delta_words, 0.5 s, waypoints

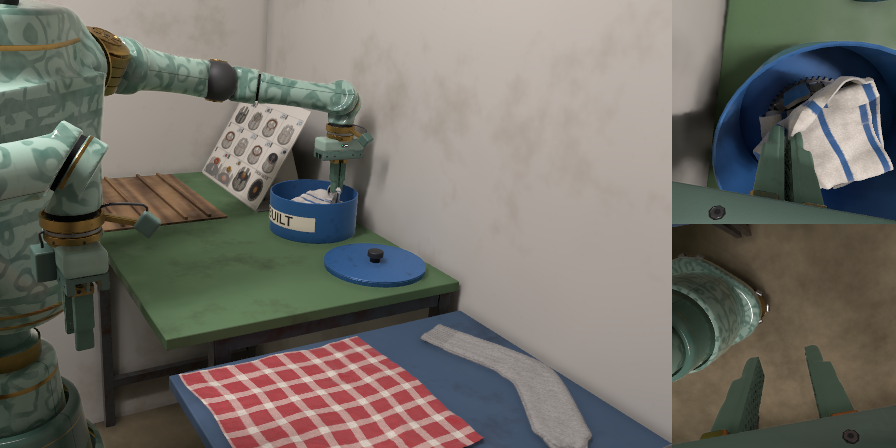R -283 400 718, 0 100 0, 56 0 -83, 36. L 31 429 1546, 0 100 -1, -86 0 -52, 3. Base. Camera 537, 2 32 95, 100 -7 0

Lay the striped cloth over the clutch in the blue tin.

R right 0 L right 11 down 16 away 4 cw 6 close 3 B500500500
